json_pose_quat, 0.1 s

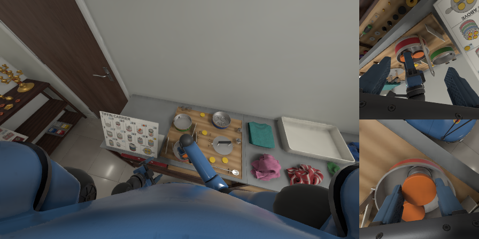R 364 -15 84, 0 -1 -100, -55 84 -1, 55. L 232 147 221, 59 -32 -74, 76 52 38, 94. Base. Camera 99 4 918, 55 4 -84, 7 -100 0
{"right": {"position": [0.364, -0.015, 0.084], "rotation": [0.000, 0.287, -0.958, 0.003], "gripper": 0.055}, "left": {"position": [0.232, 0.147, 0.221], "rotation": [0.359, 0.490, 0.794, 0.019], "gripper": 0.094}, "base": [0.000, 0.000, 0.000]}

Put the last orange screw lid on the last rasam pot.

{"right": {"position": [0.365, -0.015, 0.084], "rotation": [0.001, 0.285, -0.959, 0.002], "gripper": 0.045}, "left": {"position": [0.233, 0.148, 0.221]}}
